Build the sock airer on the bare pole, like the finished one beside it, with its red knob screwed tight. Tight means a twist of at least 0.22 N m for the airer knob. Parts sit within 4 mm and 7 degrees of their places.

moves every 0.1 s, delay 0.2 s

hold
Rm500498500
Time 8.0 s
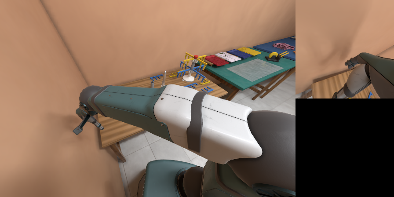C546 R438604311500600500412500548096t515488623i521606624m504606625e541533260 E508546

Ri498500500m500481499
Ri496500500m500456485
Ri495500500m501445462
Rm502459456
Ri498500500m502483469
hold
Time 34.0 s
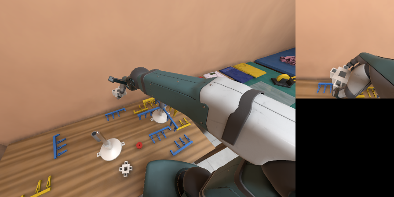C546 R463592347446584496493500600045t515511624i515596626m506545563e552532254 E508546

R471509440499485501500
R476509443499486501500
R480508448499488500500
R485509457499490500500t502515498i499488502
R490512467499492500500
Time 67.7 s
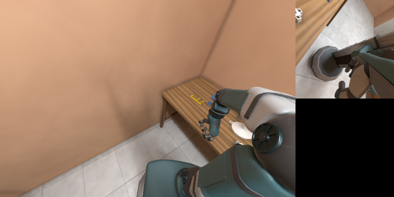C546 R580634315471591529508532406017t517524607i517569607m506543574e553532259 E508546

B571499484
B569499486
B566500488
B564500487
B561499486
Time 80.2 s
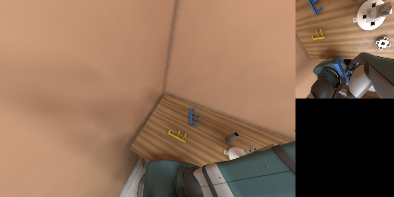C546 R614612270401498487499600495003t517533606i518558608m506545563e587541261 E508546

R540533501496505499500t501510495i502489493
R533531500496505499500t501511494i502488492
R524528500497504499500t502513493i503486491
R516524500498502499500
R508520500499501500500
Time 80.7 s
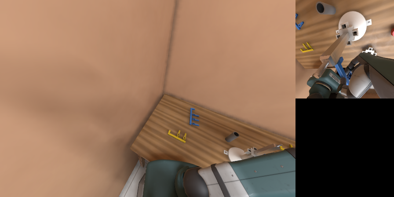C546 R635629271400499496499599487003t517533606i518558608m506545563e608555263 E508546

R503515500t501511494i502487492
R500509500t501507497i501491495
Rt501505498i499493496
hold
R500499500
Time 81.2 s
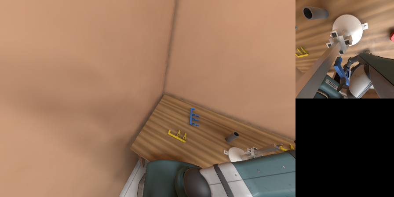C546 R638637271400499498499599486003t517533606i521558608m506545563e615562263 E508546

hold
hold
hold
R500500499
hold
hold
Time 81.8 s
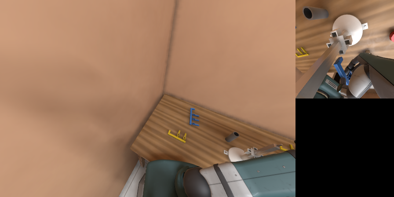C546 R638637271400499498499599486004t518533607i519558608m506545563e615562263 E508546

hold
R504501503502498499500
R508503506504495498500
R509504507505494497500
R508505505505495498500
R503505502503497499500
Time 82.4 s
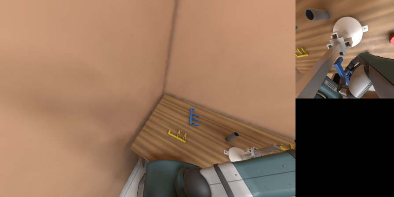C546 R640638272400500495501599489004t518533607i519558608m506545563e615563264 E508546

R499504500
R497503499
R497502499
R498502500
R498502500
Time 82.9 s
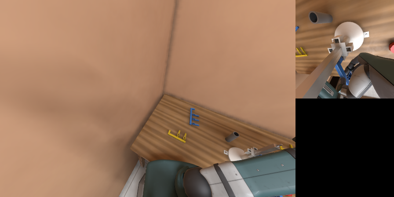C546 R641640273401503490503600494004t518533607i519558608m506545563e616564265 E508546

R497501501
R497501501
R497501501
R498501501
R499502501
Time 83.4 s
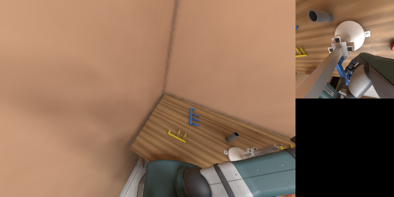C546 R640641273401503490503600494004t518533607i519558608m506545563e616564265 E508546

R500504501500499500500
hold
hold
hold
R499502500500500500500
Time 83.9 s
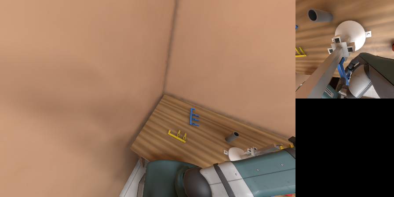C546 R639642274401503489503600494004t518533607i519558608m506545563e616564265 E508546

R499505499
R499506499
R499506499
R499506500
R500505500t501507496i502492495
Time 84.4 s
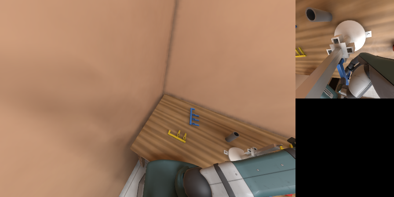C546 R639644273401503489503600494004t518533607i519558608m506545563e616564265 E508546

R500505500t501509495i502490494
R499504500t500508496i501491494
Rt500505498i500493496
R500501500t501506497i501492495
Rt502508496i502491495
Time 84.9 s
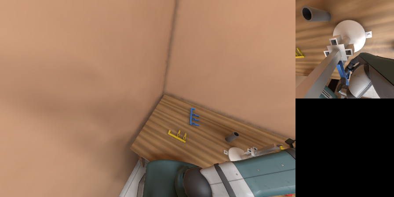C546 R639647273401503489503600495004t517533607i519558608m506545563e617566265 E508546

Rt502509495i502490494
R499500501t502508496i502492495
Rt500503499i500497499
Rt500499500i500501500
Rt500496501i499503500
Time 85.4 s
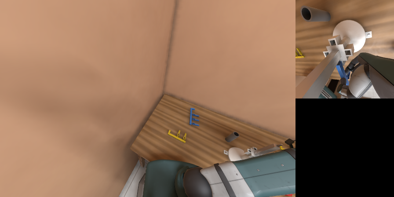C546 R639647273401503489504600495004t517533607i519558608m506545563e618566265 E508546

Rt500494501i499505499
Rt500492501i499510500m500499505
Rt500496500i499509500m500498507
Rt500499498i499504500m500498507
Rm500500506
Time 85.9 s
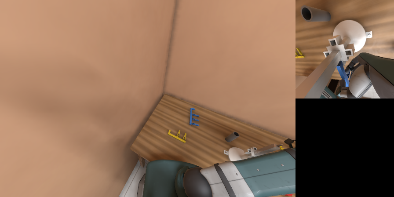C546 R639647273401503489503600494013t517527608i518564607m506545564e618566265 E508546

Ri500499500m500500505
hold
hold
R501500500
R508499500
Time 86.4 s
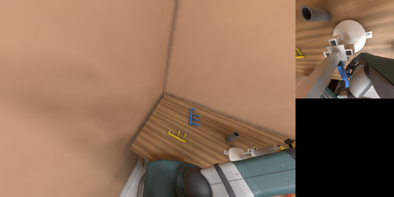C546 R639647273401503489503600494015t517526606i517568608m506543574e618566265 E508546

R516499501500501499500
R524497501
R527492500502500499500
R525478493506498496500
R520462485509497492500
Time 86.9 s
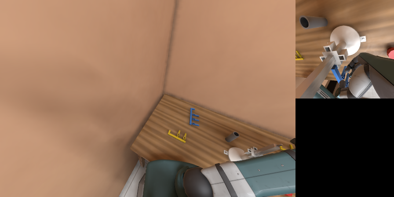C546 R647646274401504490505600495015t517526606i517568608m506543574e620570265 E508546

R515450478511496489500
R512444475512495487500
R508441473511494487500
R504440472510493487500
R500442474509493487500
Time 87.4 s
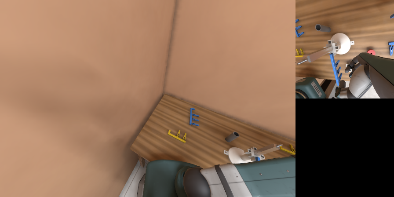C546 R656623263404524485522597514015t517526606i517568608m506543574e615562259 E508546

R497445476508493487500
R494452479506493489500
R493460482504494491500
R494469487503495493500
R495477491502497494500
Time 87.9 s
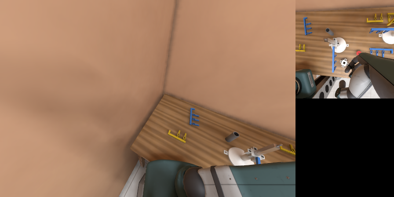C546 R656595249415548479541586531015t517526606i517568608m506543574e602549253 E508546

R497488496501498497500
R499496500
hold
hold
hold
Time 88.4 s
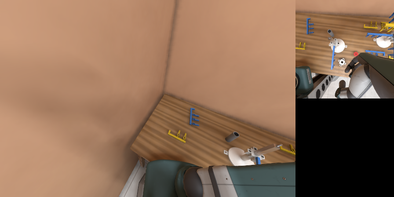C546 R654587246420555477545582536015t517526606i517568608m506543574e596545251 E508546

Rt501498505i499503506
Rt501489514i497515515
Rt501476518i498529516
Rt500469512i500531508
Rt499475503
Rt498486499i501509499
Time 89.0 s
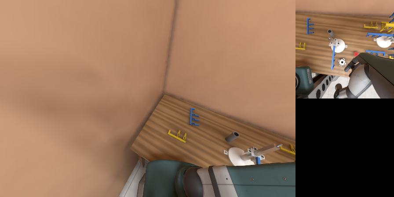C546 R654587246419555477545582536035t518514620i514585623m506543574e596545251 E508546

Rt498493498
hold
Rt499506501i500494502
R497503511501495502500t500516502i500483502
R492506526502488504500t500515501
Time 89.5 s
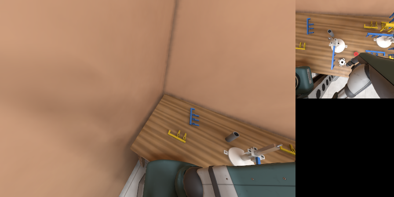C546 R654587246419555477545582536072t516488623i515606624m506543574e596545251 E508546

R487509541504481506500t500511500i500489500
R482510548504476507500t500509499i500490499
R475512551505473508500t500502500i500497500
R469514553505470510500t500511500i500489500m500500498
R465514551505469511500t500502500i500498500m500501500
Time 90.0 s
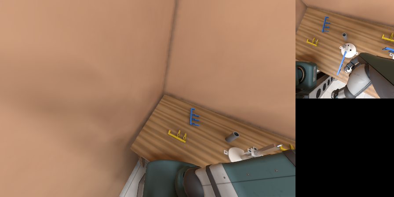C546 R648591264425549455524583551041t515508624i515584625m506543574e594544259 E508546

R463514546505469512500t500511499i500489499m500500499
R464514540506469512500t499500500i500502500m500500501
R467515535506469513500t500499500
R474517530507470513500
R481518526509471514500
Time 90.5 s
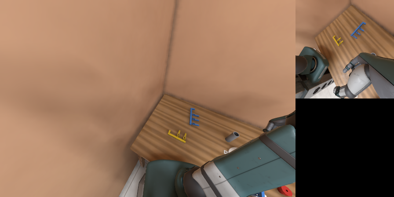C546 R629599289452542423473577558031t515515624i515578625m506543573e587542272 E508546

R490520524510472514500
R499523523512473515500
R510527522514474516500
R518530521515475516500
R525534520517476516500
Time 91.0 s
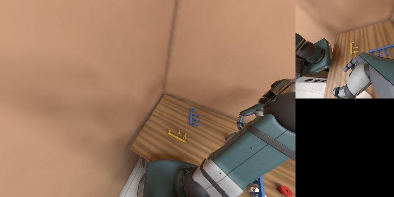C546 R624610303486548414428554543035t515512624i515581626m506543574e587546283 E508546

R530538520518476516500
R531540519518477516500
R529541518518478515500
R523537515516481513500
R518532513513484511500
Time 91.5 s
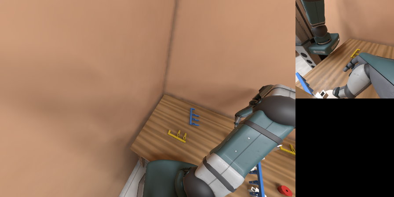C546 R639631315502572430403518516035t515512624i515581626m506543574e599560295 E508546

R513524510510488508500
R508517507507492505500
R504509503504495503500
R501504501
hold
